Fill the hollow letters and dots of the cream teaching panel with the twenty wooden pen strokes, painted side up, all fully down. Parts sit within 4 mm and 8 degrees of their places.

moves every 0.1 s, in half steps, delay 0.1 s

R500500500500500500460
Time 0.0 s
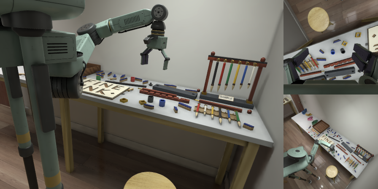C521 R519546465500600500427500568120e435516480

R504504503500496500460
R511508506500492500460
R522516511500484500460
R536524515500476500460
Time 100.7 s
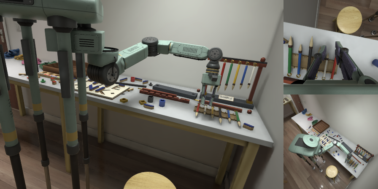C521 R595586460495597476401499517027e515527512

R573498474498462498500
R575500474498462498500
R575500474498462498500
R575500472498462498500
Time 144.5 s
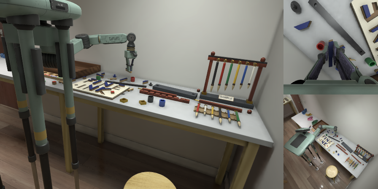C521 R480582598501600501413501450012e391534587

R421502439498540502500
R419502437498540502500
R419502437498540502500
R421500437498540502500
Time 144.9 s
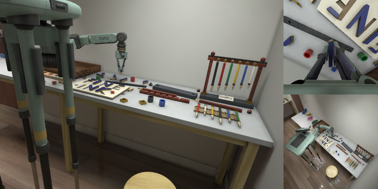C521 R463583585501600501403501478012e374536588

R421500437498540502500e426482485
R421502439498540502500e424478481
R421504439498540502500
R424514440498538502500
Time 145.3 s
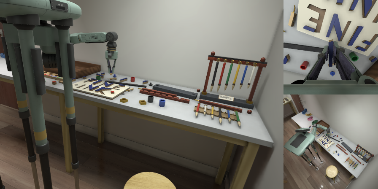C521 R447582572500600501400500506012e358534585

R433528446498536502500
R453542462498532502500
R472552478498524502500
R489544492500512502500
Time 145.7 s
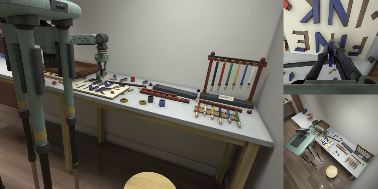C521 R433588561500600500405500532012e346539582

R496530497500504500500
R500518498
R500512500
hold
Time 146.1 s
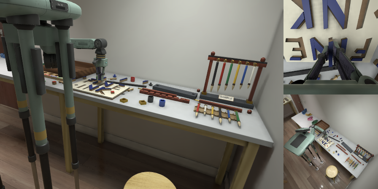C521 R432595560500600500407500537012e345544582

R500502500
hold
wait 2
R498504500500502500500
R498508500
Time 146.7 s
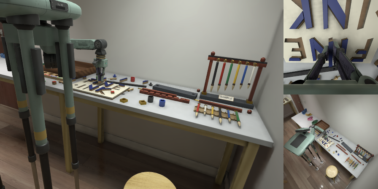C521 R432596560500600500407500537012e345544582

R498514500
R500516500
R502516500
R504512499
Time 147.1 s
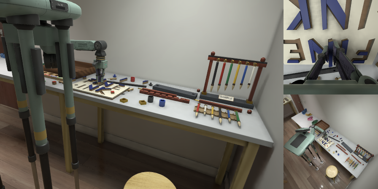C521 R432598560500600500407500538012e345545582

R502510498
R500508498
R500506500
R500506500
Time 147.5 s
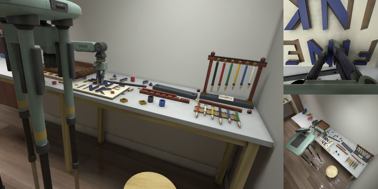C521 R432601559500600500407500538012e345546583

R500508500
R500510500
R500508502
R500506500
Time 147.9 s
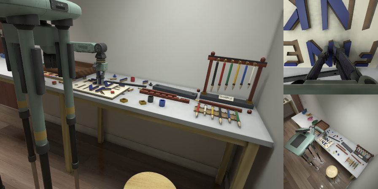C521 R432602559500600500407500538012e345547583

hold
hold
hold
R500500500500500500510
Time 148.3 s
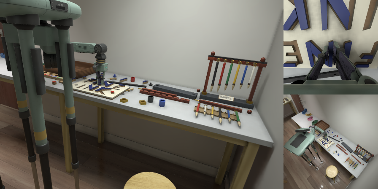C521 R432603559500600500407500538012e345548583

R500500500500500500506
hold
hold
R500494500
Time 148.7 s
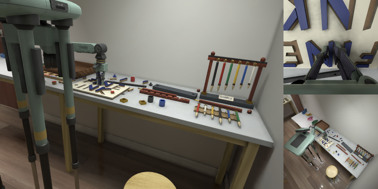C521 R432603559500600500407500538018e345548583

R500484500
R499462504
R498440510
R496430532500500500512
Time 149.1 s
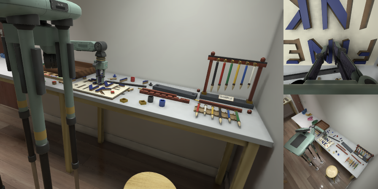C521 R432597560500600500407500538018e345546583

R490440561
R486462587500502500500e471460480
R483482603e469470481
R483494605e482494490
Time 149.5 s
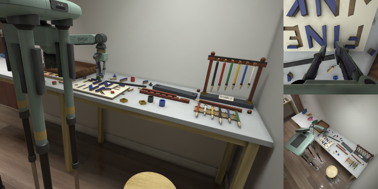C521 R430586574500600500408500539030e341539580

R485500605e489506496
R483502605500502500500e496510499
R482502609502502500500
R484502607502502500500
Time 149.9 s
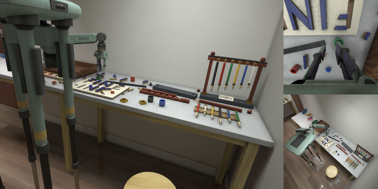C521 R426586596500600499408501540030e338539579

R485502605
R485502605
R485502605502502500500
R484504607
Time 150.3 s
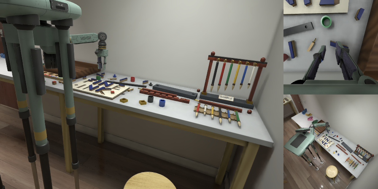C521 R422586618500600499408501540030e341540580

R484508599
R487520583
R494536552
R497542524
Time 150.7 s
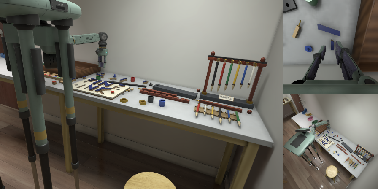C521 R419589637500600499409501541030e348541583

R500534508
R502522502502502500500
R502512500
R500508500
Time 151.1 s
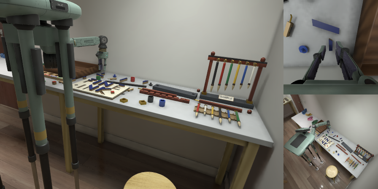C521 R419595639500600500409500542030e349544584

hold
hold
hold
R502510500500498500500
R500522500
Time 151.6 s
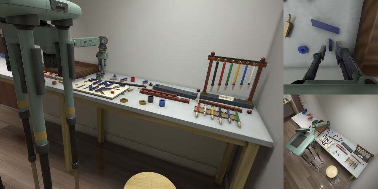C521 R419595639500600500409500542030e348544584

R500532500
R500534500
R500532498
R500524500
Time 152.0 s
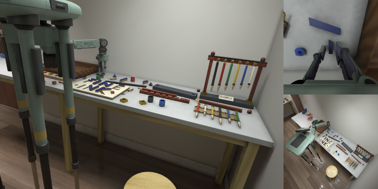C521 R419601639500600500409500541030e348547584

R500512500
hold
hold
R500500500500498500470
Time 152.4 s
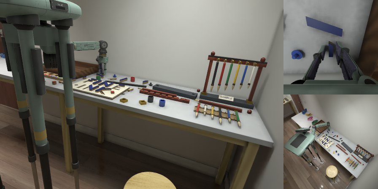C521 R419604639500600500409500541030e348549584

hold
hold
hold
hold
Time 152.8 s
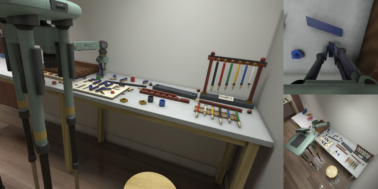C521 R419604639500600500408500540014e348549584

hold
hold
hold
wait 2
R500486500
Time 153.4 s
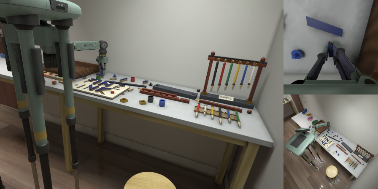C521 R419604639500600500408500540013e348549584

R500470500
R500444500500496500500
R503426495500488500500
R511420478500476500500
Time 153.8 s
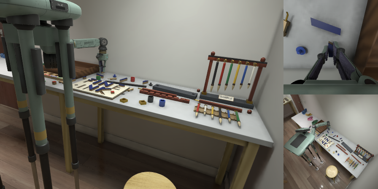C521 R419596639500600500408500538013e348546584

R521428455500468500500
R529452437500464500500
R536474422500462500500
R538492414498462500500
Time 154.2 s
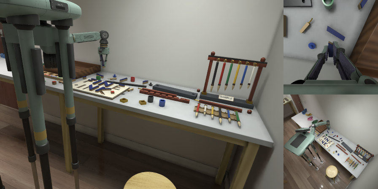C521 R424583628500600501401500515013e348538583

R540498412498462500500
R540500412498462500500
R541500410498462500500
R541500408498462498500
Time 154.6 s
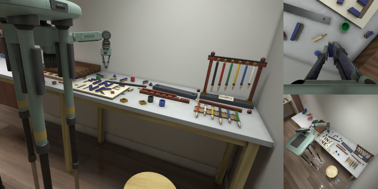C521 R433583610500600501401500488013e348535582

R541500410498462500500
R542500415498462500500
R543502411498462500500e531486506
R540502412498462500500e531486506
